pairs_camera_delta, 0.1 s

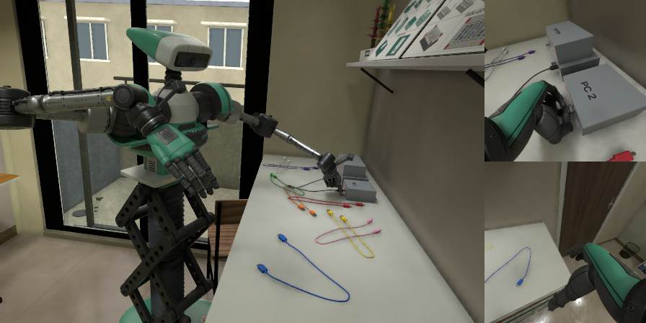R -97 35 717, 32 78 54, 61 26 -75, 96, tips 15 -12 123, 21 106 124, 4 106 125, -13 107 122, -28 104 102. L 461 139 1505, 41 89 20, -12 27 -95, 3, tips 17 -33 106, 18 -60 108, 6 -43 68, -10 -41 61, -21 -40 55. Base. Camera 568, 5 -96 -29

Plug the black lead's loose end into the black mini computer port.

R: position x=+1 y=+0 z=+0 | L: position x=+1 y=+1 z=+0 grip=-2 thumb thumb_x=+0 thumb_y=-1 thumb_z=-1 index index_x=+0 index_y=+3 index_z=-2 middle middle_x=+0 middle_y=+0 middle_z=+0 ring ring_x=+0 ring_y=+0 ring_z=+0 little little_x=+0 little_y=+0 little_z=+0 | base forward=+0 left=+0 turn_left=+0.0
